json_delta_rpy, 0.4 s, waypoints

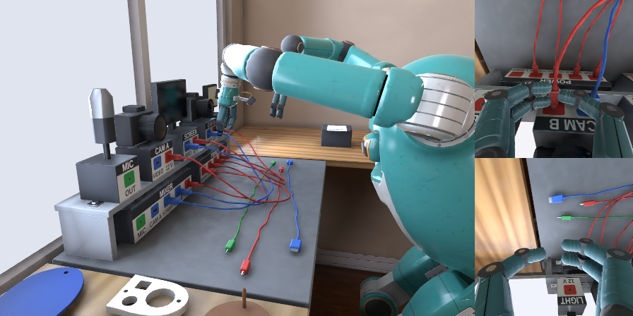R 444 -257 160, 18 0 -98, -1 100 0, 21, tips 0 -20 130, 12 18 130, -12 18 131. L 591 -105 130, 19 -3 -98, 2 100 -2, 7, tips 0 13 129, 12 -11 130, -12 -11 131. Base. Camera 258 913 346, 26 -93 -27, -96 -27 -1

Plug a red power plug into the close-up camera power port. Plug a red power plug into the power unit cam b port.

{"right": {"position": {"x": 0.1, "y": -0.1, "z": -0.1}, "thumb": {"thumb_x": 0.0, "thumb_y": -0.1, "thumb_z": -0.1}, "index": {"index_x": 0.0, "index_y": 0.1, "index_z": -0.1}, "middle": {"middle_x": 0.0, "middle_y": 0.1, "middle_z": -0.1}}, "left": {"position": {"x": 12.3, "y": 0.4, "z": -1.2}, "rotation": {"roll": 0.0, "pitch": -0.1, "yaw": 0.0}, "grip": 0.00, "thumb": {"thumb_x": 0.0, "thumb_y": -20.1, "thumb_z": -14.4}, "index": {"index_x": 0.0, "index_y": 18.9, "index_z": -13.9}, "middle": {"middle_x": 0.0, "middle_y": 17.9, "middle_z": -11.9}}, "base": {"forward": 0.0, "left": 0.1, "turn_left": 0.0}}
